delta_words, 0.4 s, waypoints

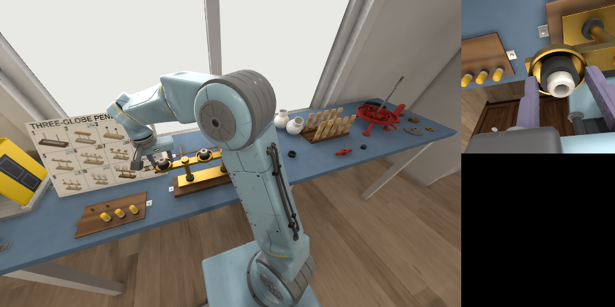R -263 397 372, 0 100 0, 94 0 33, 48. Base. Camera 1429, 0 69 72, 100 0 0

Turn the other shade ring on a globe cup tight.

R right 14 near 14 ccw 50 B500500500
